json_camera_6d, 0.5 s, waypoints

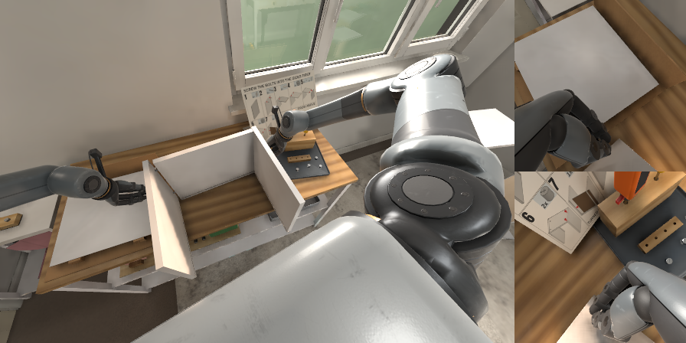R 19 -88 801, -79 46 39, 48 9 87, 0, tips 16 43 122, 24 53 125, 6 52 125, -14 62 120. L -413 64 654, 53 3 85, 76 -45 -46, 0, tips 17 -40 124, 24 -53 125, 6 -51 125, -13 -52 121. Base. Head -29 55. Camera 1515, 0 -57 -82
{"right": {"position": [0.019, -0.088, 0.801], "rotation": [-0.369, -0.881, 0.297, 0.485, 0.090, 0.870], "gripper": 0.000, "thumb": [0.016, 0.043, 0.122], "index": [0.024, 0.053, 0.125], "middle": [0.006, 0.052, 0.125], "ring": [-0.014, 0.062, 0.120]}, "left": {"position": [-0.413, 0.064, 0.654], "rotation": [-0.363, -0.893, 0.264, 0.764, -0.448, -0.465], "gripper": 0.000, "thumb": [0.017, -0.040, 0.124], "index": [0.024, -0.053, 0.125], "middle": [0.006, -0.051, 0.125], "ring": [-0.013, -0.052, 0.121]}, "base": [0.000, 0.000, 0.000], "head": [-0.499, 0.967]}

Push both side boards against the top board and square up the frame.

{"right": {"position": [0.019, -0.087, 0.800], "rotation": [-0.371, -0.879, 0.300, 0.491, 0.088, 0.867], "gripper": 0.000, "thumb": [0.016, 0.043, 0.121], "index": [0.024, 0.052, 0.125], "middle": [0.006, 0.052, 0.124], "ring": [-0.014, 0.061, 0.120]}, "left": {"position": [-0.407, 0.077, 0.718], "rotation": [-0.351, -0.891, 0.288, 0.657, -0.454, -0.603], "gripper": 0.000, "thumb": [0.017, -0.045, 0.123], "index": [0.024, -0.050, 0.124], "middle": [0.006, -0.048, 0.124], "ring": [-0.013, -0.052, 0.121]}, "base": [0.000, 0.000, -0.001], "head": [-0.494, 0.967]}
